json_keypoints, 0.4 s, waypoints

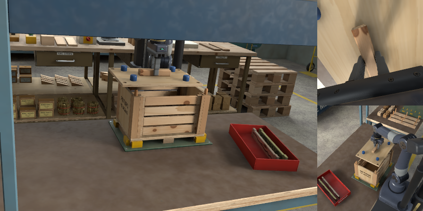R 370 -146 288, 0 0 -100, -100 0 0, 26. Base. Camera 1649 -642 635, -87 36 -34, 35 93 10
{"arm": {"points": [369.4, -146.5, 408.1, 392.3, -146.2, 288.1, 346.7, -146.5, 288.1]}, "base": [0.0, 0.0, 0.000]}

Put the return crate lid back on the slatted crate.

{"arm": {"points": [355.6, -93.1, 398.5, 372.7, -92.0, 278.5, 338.5, -92.2, 278.5]}, "base": [0.0, -0.1, 0.000]}
